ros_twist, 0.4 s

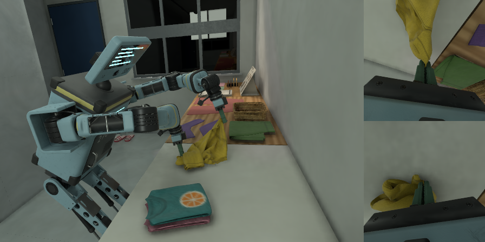R 458 90 18, 19 -1 -98, -20 98 -5, 3. L 676 168 176, 31 -1 -95, -16 99 -6, 4. Base. Camera 724 -956 556, -22 92 -31, 97 21 -7

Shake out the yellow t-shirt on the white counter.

right_twist: {linear: {x: -0.004, y: -0.002, z: 0.012}, angular: {x: 0.00, y: -0.01, z: 0.01}}
right_gripper: {position: 0.003}
left_twist: {linear: {x: 0.000, y: 0.000, z: 0.006}, angular: {x: -0.02, y: -0.01, z: 0.02}}
left_gripper: {position: 0.001}
cmd_vel: {linear: {x: 0.000, y: 0.000}, angular: {z: 0.000}}
